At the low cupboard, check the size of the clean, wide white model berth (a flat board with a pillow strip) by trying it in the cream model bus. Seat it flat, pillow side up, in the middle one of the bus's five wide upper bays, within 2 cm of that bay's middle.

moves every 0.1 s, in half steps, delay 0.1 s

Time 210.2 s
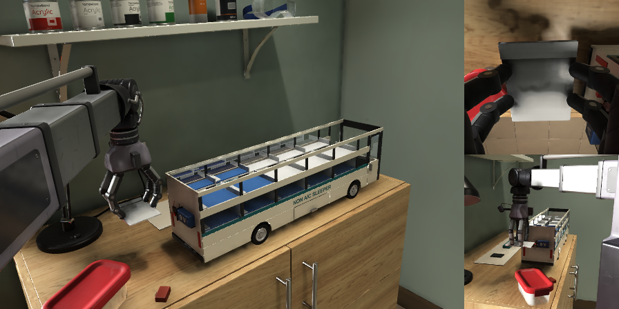C520 R439593443499600500578501562055t518464646i518535646m482535646r482461647e440532418

R500444500e500456500
R500442500e500456500
R500444500e500456500
R500446500e500456500
R500452500e500456500
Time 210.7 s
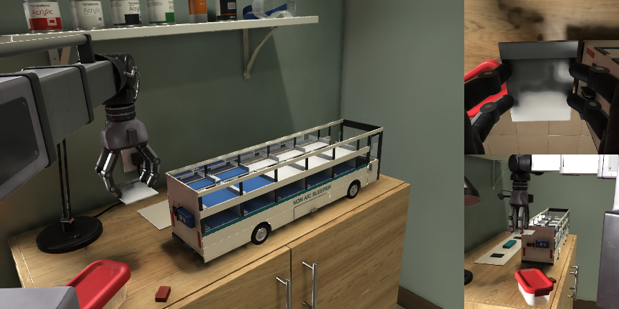C520 R439582443499600500578501562055t518464646i518535646m482535646r482461647e440522418

R500462500e500464500
R500478500e500478500
hold
hold
hold
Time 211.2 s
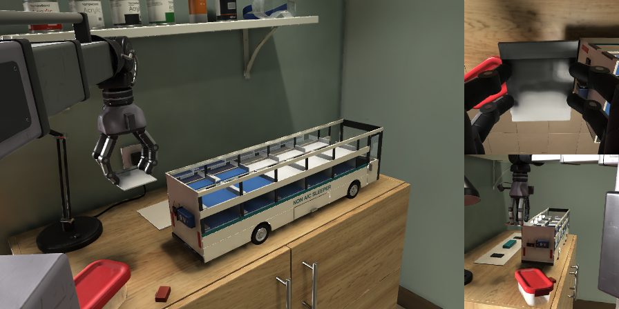C520 R439576443499600500578501562055t518464646i518535646m482535646r482461647e440514418

hold
R510498504506506499500
R522498510512512497500
R532498514518518497500
R541496520525522498500
R546492522528526499500
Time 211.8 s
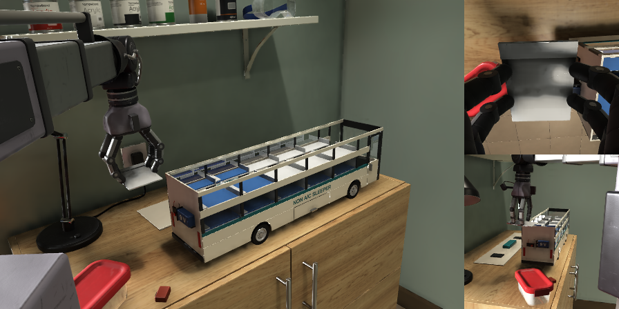C520 R443575445501600508583495555055t518464646i518535646m482535646r482461647e442514415

R549488523528526499500
R549486523528526499500
R550484525527528502500
R551482524526528504500
R552482526525528507500
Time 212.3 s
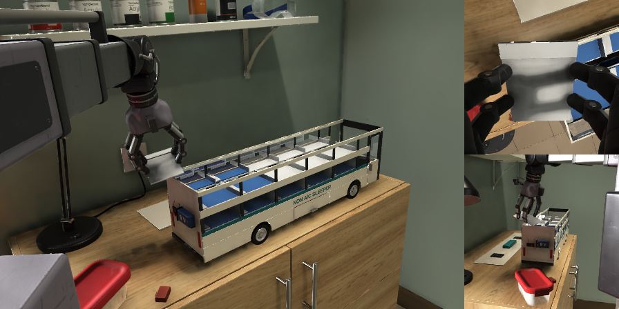C520 R458572453507594534595484527055t518464646i518535646m482535646r482461647e453514406

R555482527524528509500
R558482530522528510500
R561484531518530512500
R564488533514532513500
R565494535509532516500
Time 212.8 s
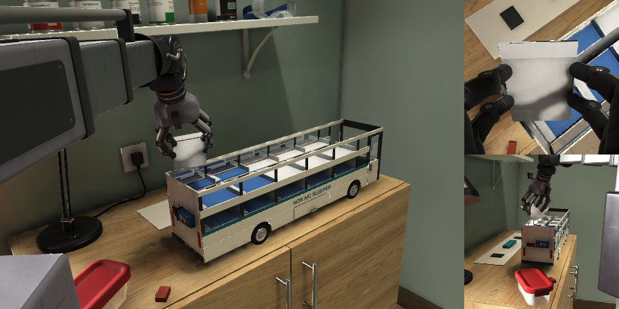C520 R474567461509586549600491497055t518464646i518535646m482535646r482461647e465514406

R568498536505532517500
R567504535499530518500
R565508535495530519500
R563512536491532519500
R560516533486530517500
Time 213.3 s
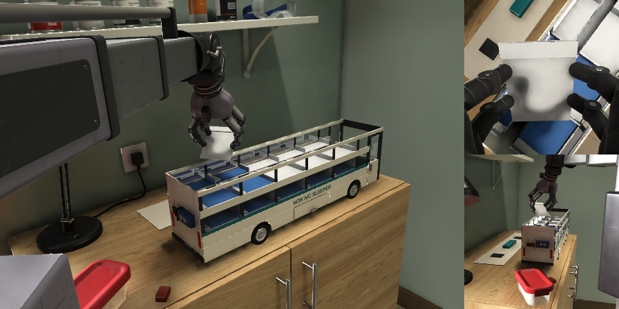C520 R492568470509588547595508468055t518464646i518535646m482535646r482461647e482514419

R559518531483528516500
R555518531480528515500
R554518529478528514500
R552516530478526514500
R549514529477526512500
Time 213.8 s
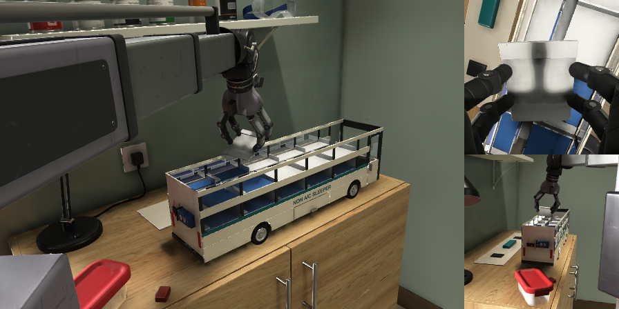C520 R507573478506596529581512442055t518464646i518535646m482535646r482461647e498514439

R549512527474526511500
R547510528473526509500
R545506529475524508500
R535504522478520505500
R528500514484514503500
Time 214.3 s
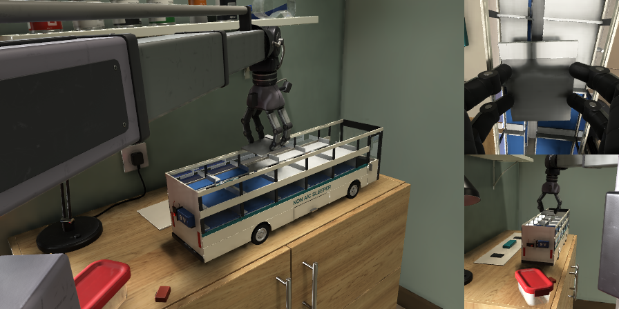C520 R520576485501600505564504423055t518464646i518535646m482535646r482461647e512514460

R514500507492508501500
R505500502
hold
hold
hold
hold
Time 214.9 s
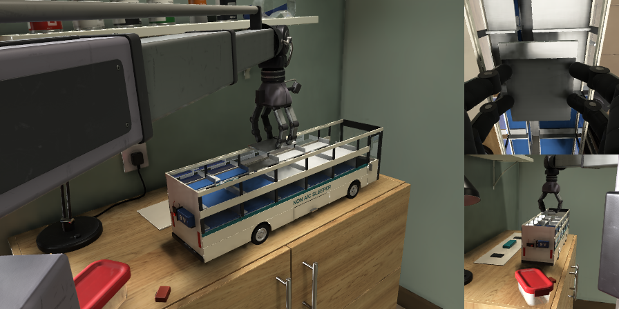C520 R523576486500600500560500420055t518464646i518535646m482535646r482461647e514514463

R500504500
R500518500e500518500
R500536500e500534500
R500548500e500544500
R500550500e501546502
R500546500e501544502
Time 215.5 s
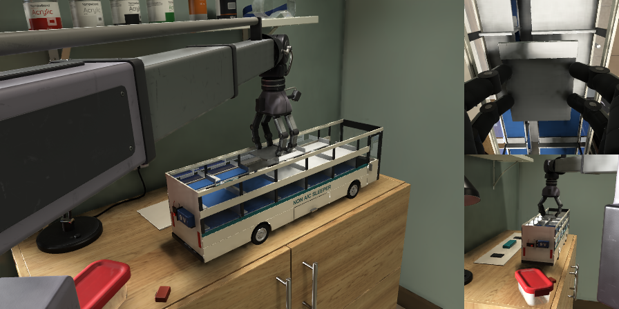C520 R523582486500600500560500420055t518464646i518535646m482535646r482461647e514521463

R500536500e501536502
hold
hold
hold
hold
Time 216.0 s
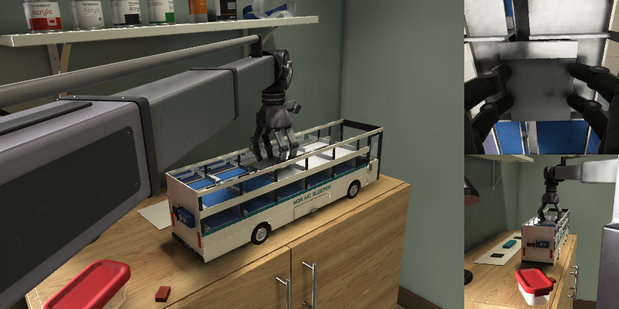C520 R523589486500600500560500420055t518464646i518535646m482535646r482461647e514528463

R500502500
R500504500
R500506500
R500508500
R500508500
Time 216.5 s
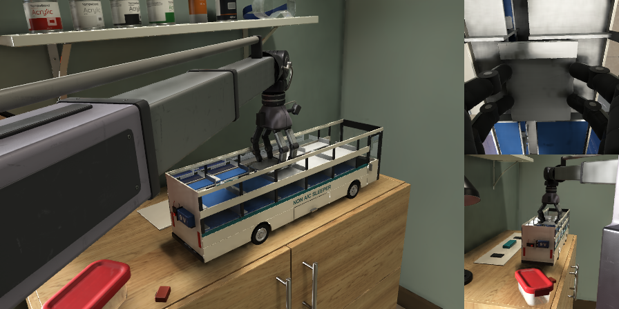C520 R523590486500600500560500420055t518464646i518535646m482535646r482461647e514528463

R500508500
R500508500
R500508500
R500508500
R500508500
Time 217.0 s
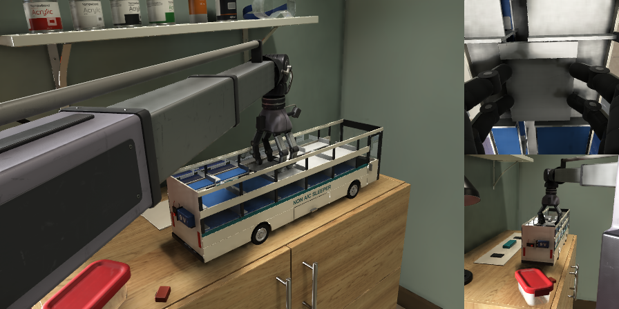C520 R523593486500600500560500420055t518464646i518535646m482535646r482461647e514531463

R500508500
hold
R500500500
hold
hold
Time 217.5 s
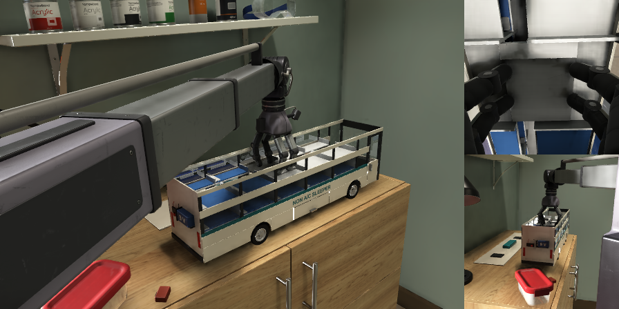C520 R523593486500600500560500420055t518464646i518535646m482535646r482461647e514532463

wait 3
Rt500514497i500477495m500478495r500524495
Rt500505499i500490498m500491498r500512498
Rt500495500i500504500m500504500r500499500
Rt500492500i500509500m500509500r500495500
Rt500491500i500510500m500510500r500494500
Rt500495500m500507500
Rt500499500i500503500r500498500
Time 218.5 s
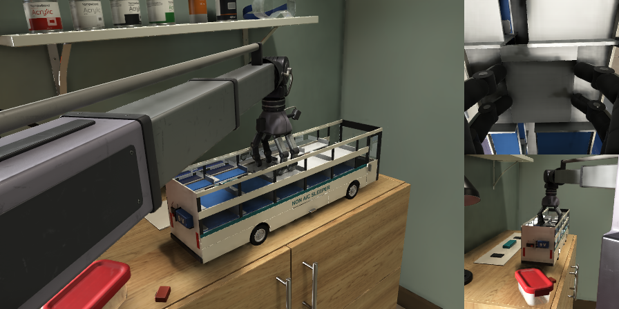C520 R523593486500600500560500420069t518457646i518542647m482542647r482458647e514532463

hold
Ri500499500
hold
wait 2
R500498500
hold
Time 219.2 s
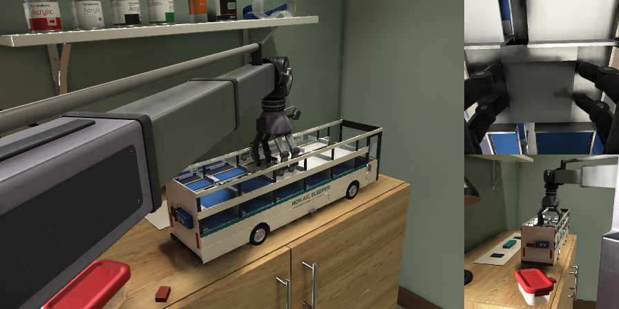C520 R523593486500600500560500420072t518456646i518544646m482544646r482456647e514532463

hold
hold
R500500500493500494500t500506500i500494500m500494500r500506500
R502498499487500490500t500511500i500489500m500489500r500511500
R504498498488500492500t500512500i500488500m500488500r500512500
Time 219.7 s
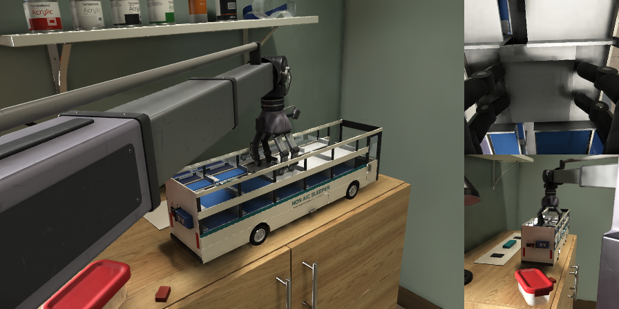C520 R523593486503600497560496420067t518459646i518541646m482542646r482458647e513532464

R504498494493500494500t500512500i500488500m500488500r500512500
R503498492497500497500t500511500i500488500m500488500r500512500
R503498492497500497500t500501500i500498500m500498500r500502500
R505500496497500497500t500507498i500489497m500489497r500512497
R505500496t500514496i500480494m500480494r500521494
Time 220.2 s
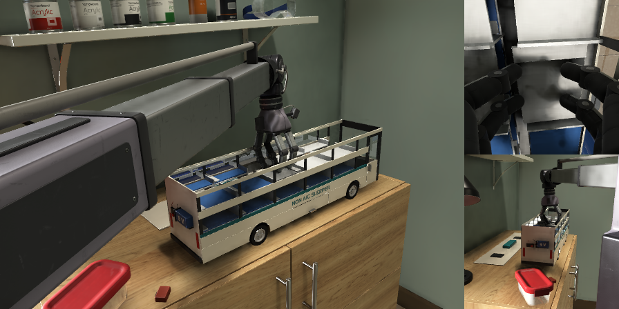C520 R524593484507599491559489420038t518473646i518527647m482528646r482472647e512532466

Rt500501500i500499500m500499500r500501500
Rt500497502i500504502m500504502r500496502
Rt500496502i500507503m500507503r500493503
Rt500501501
hold
R500490500e498490501
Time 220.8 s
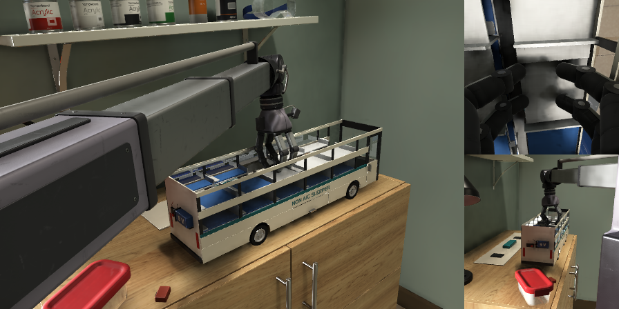C520 R524593484507599491559488420028t518478646i518522646m482523646r482478646e512532466

R500474500e498474501
R500456500e499460503
R500446500e497454503
R500442500e497454503
R500444500500500500500e497456503
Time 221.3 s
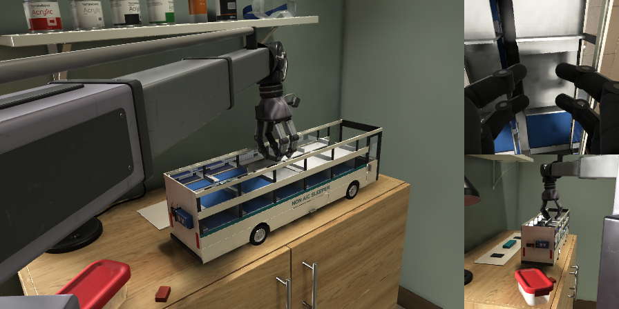C520 R524582484507599490559488420027t518478646i518522646m482522646r482478646e511521466

R500452500e500456500
R500466500e501466497
hold
hold
hold
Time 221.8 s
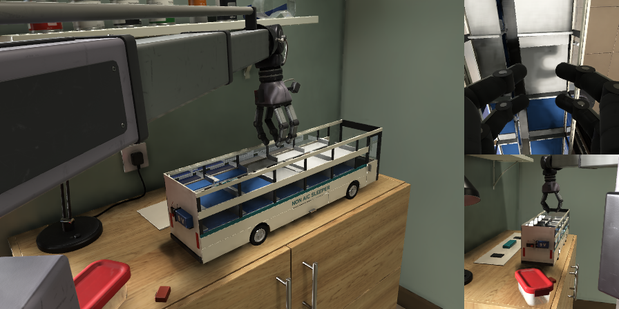C520 R524576484507599490559488420027t518478646i518522646m482522646r482478646e512515466

hold
hold
R498500496506500498500t500494500i500506500m500505500r500494500
R496502491512500497500t500489500i500511500m500511500r500489500
R493500483518500497500t500484500i500516500m500516500r500484500
R493498479522498495500t500483500i500518500m500518500r500482500
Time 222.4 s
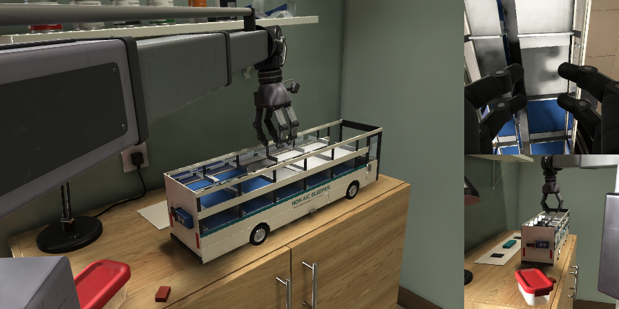C520 R524576483509599494559490420037t518473647i518526646m482526646r482474646e510515463

R492496477524498494500t500482500i500519500m500519500r500481500
R493494479526498495500t500482500i500519500m500519500r500481500
R493492479526500495500t500485500i500516500m500516500r500484500
R493490479526500495500
R492486477525498493500
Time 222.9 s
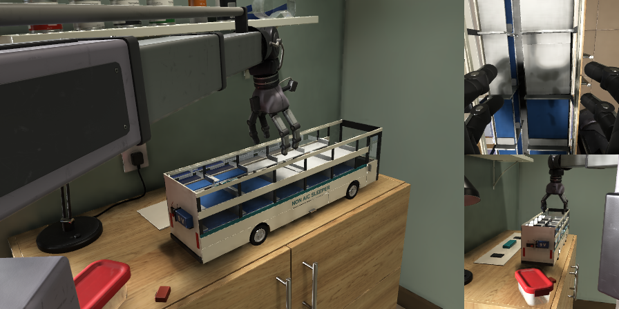C520 R522575478513598517560506420091t518446647i518553647m482553647r482447647e506515445

R492484477525498493500
R492482477525498493500
R493480479526500495500
R491476480526500495500
R491474480525498493500
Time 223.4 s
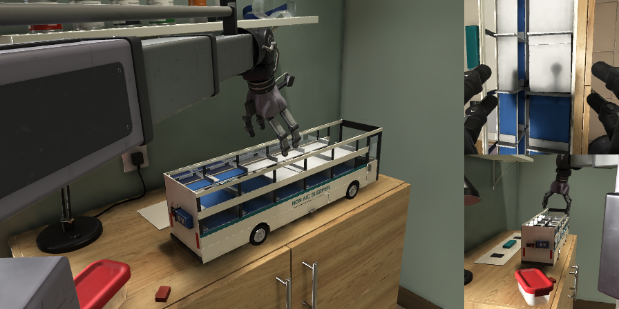C520 R520570473518590539562521424099t518442647i518558647m482558647r482442647e501515425

R493478483519498494500
R497484488514500496500
R498492496508500499500
hold
R500500500
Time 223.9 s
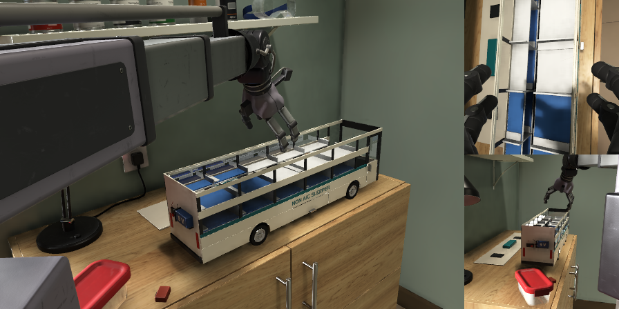C520 R519565470521582554563531429099t518442647i518558647m482558647r482442647e497515414

hold
hold
hold
hold
hold
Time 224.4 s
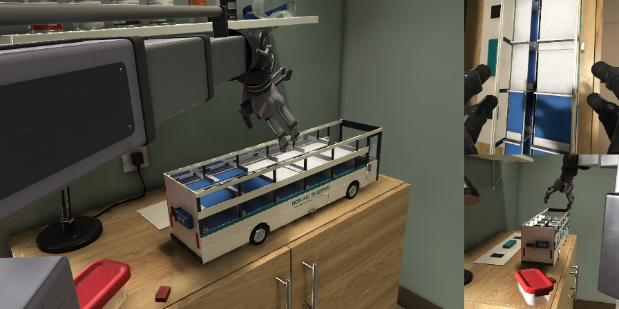C520 R519565470521582554563531429099t518442647i518558647m482558647r482442647e497515413

hold
hold
hold
hold
hold
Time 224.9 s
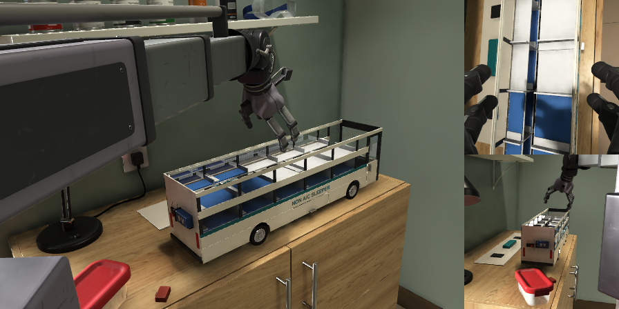C520 R519565470521582554563531429099t518442647i518558647m482558647r482442647e497515413

done
